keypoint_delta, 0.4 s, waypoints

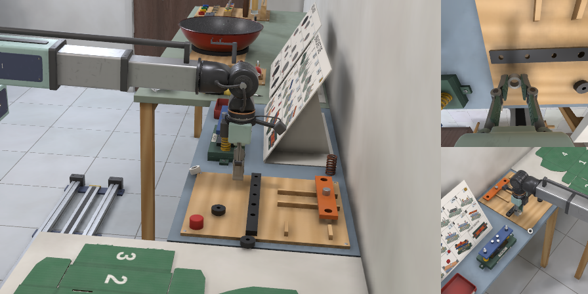R 68 645 1367, 0 100 0, -8 0 -100, 24. Camera 1487, 2 39 92, 100 -4 0

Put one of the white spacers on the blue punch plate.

R527423585499500491500500510
